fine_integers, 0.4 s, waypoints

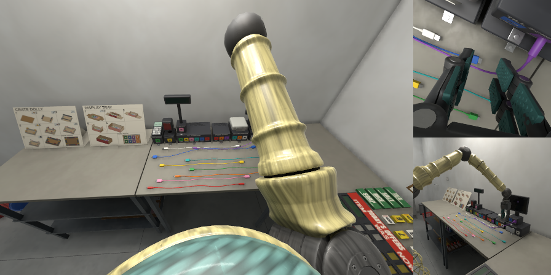R 642 -707 163, 6 -2 -100, -28 -96 0, 33. Base. Head -27 42. Camera 125 -39 763, 66 -34 -67, -46 -89 0
64176,-70671,16303,31012,-4381,891,3338,0,0,0,-4729,7313

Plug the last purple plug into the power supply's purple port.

69291,-57667,13804,31338,1708,932,4474,-1,0,-5,-4726,7316
